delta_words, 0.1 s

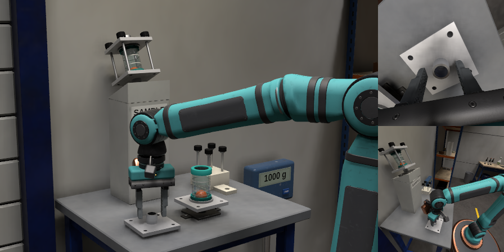R -92 485 1315, 0 100 0, -97 0 -26, 50. Camera 529, 0 19 98, 100 -1 0

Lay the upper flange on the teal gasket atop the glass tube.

R down 12 tipaway 0
